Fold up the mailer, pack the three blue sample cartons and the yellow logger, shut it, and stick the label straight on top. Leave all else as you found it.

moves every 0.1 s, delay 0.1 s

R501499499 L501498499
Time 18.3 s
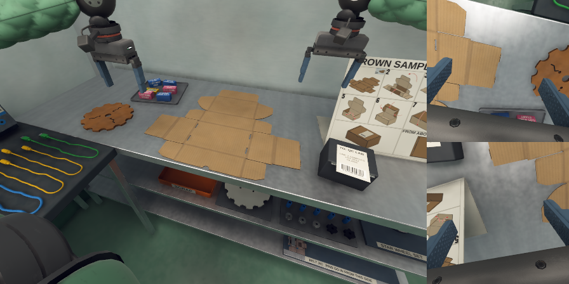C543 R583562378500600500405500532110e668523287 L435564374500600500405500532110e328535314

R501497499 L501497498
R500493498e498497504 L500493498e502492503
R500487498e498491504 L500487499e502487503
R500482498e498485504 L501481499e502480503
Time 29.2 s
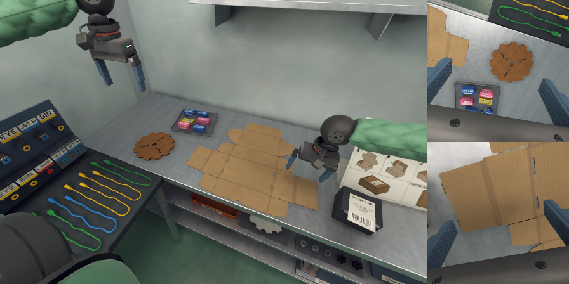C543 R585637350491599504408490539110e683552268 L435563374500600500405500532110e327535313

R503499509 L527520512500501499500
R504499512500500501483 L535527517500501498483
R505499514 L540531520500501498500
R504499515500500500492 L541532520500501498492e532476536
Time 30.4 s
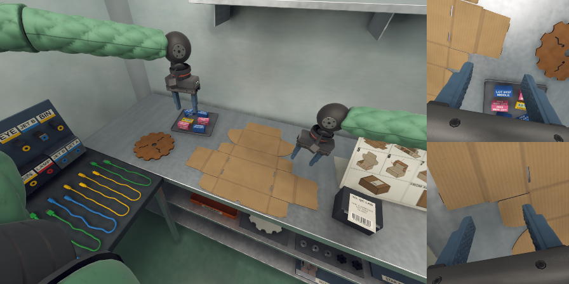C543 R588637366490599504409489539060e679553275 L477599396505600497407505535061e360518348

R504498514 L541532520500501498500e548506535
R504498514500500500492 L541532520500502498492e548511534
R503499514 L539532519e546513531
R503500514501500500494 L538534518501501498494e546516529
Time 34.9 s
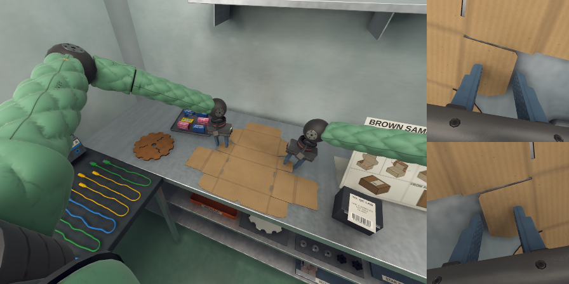C543 R588663380485599506409484538039e673567284 L511663412515599494409516538040e398549376

R494501501501500501500 L506500496500500499500
R494494501502500504500e498503503 L506494497499500496500e502505502
R496489500503500508500 L503489497497500492500e494507498
R495483501505500512500 L504484497495500488500
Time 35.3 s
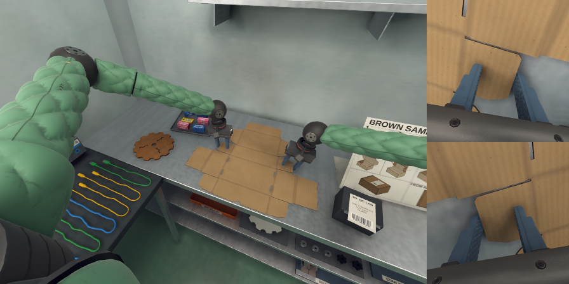C543 R587664380483598507409481538041e673568283 L513664411517598493409519537041e398550376

R493482501507500514500 L506482496494500485500
R491481502507500515500 L509481495494500484500
R489482504507500515500 L511482494494500485500
R486485505506500514500 L514484494494500487500
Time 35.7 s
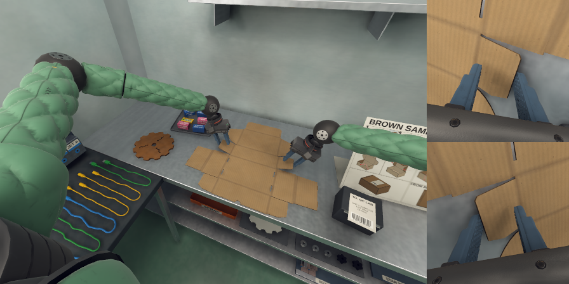C543 R586657381466593514414463536040e677570276 L514657411534593486414537536041e389554373

R485486506504500511500e498509501 L515486493496500489500
R481487507503500507500 L518487491497500492500
R479488508502500504500 L520489490e513503506
R477493508501500501500 L523492490e522499510
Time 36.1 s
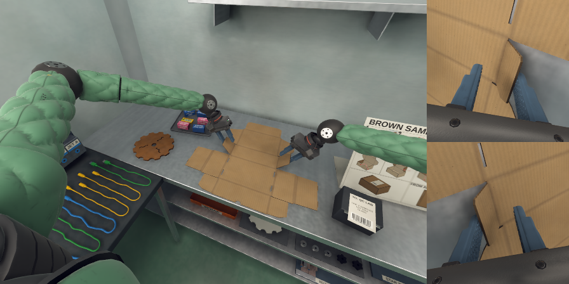C543 R580652384453586520421449533040e678573274 L520652408548586481421552533040e385559371

R476496509500500499500 L524495489501500501500
R476500509499500498500 L524501488501500502500
R476505508499500498500 L524505489501500502500
R477510508 L522509490
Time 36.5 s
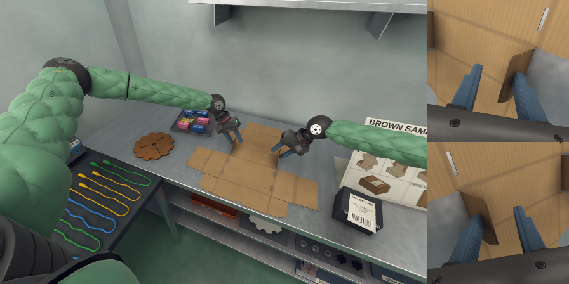C543 R570651388453586519421449533040e674573281 L530651404547586481421551533040e393557374

R479513508e483511522 L520513490
R484515506e485512518 L516515492
R489515503e488511514 L511515494
R494513501 L506512496
